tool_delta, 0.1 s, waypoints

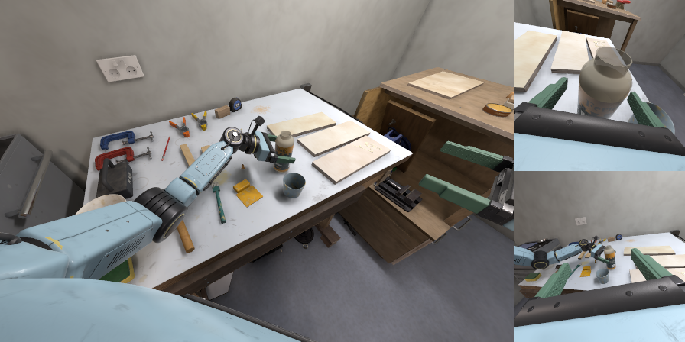R 322 222 229, -67 7 74, 74 -4 68, 110. L 106 433 526, 91 35 22, 23 0 -97, 110. Camera 527, 0 72 69, 100 0 0

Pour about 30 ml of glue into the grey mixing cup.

L499501501500500500500
